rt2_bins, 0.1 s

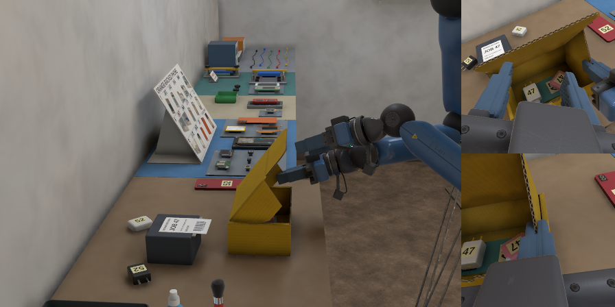R 505 -101 116, 95 0 -31, 0 -100 0, 2. L 443 28 247, 87 -29 -40, -44 -83 -35, 60. Base. Camera 479 1354 715, 10 -93 -34, -99 -10 -2

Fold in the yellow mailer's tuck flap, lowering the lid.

0 128 128 128 128 128 128 255 134 119 138 152 138 117 91 128 128 128
